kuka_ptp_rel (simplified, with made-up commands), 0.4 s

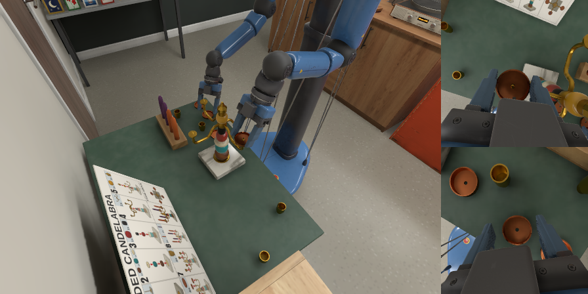R joints -9 -12 82 19 -47 -42, 403 -111 786, 36 30 -88, 64 -77 0, 68. L joints 6 -8 116 -2 -80 4, 481 268 994, 47 9 -88, 18 -98 0, 54. Torso joints 826. Base. Camera 783 640 1519, -33 -55 -77, -86 51 0

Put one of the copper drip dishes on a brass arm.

R: PTP_REL {A1 -0.02, A2 2.23, A3 -6.91, A4 1.63, A5 4.42, A6 -2.27}
L: PTP_REL {A1 0.00, A2 -0.07, A3 0.09, A4 0.00, A5 0.00, A6 0.00}
L: GRIP(67.6)
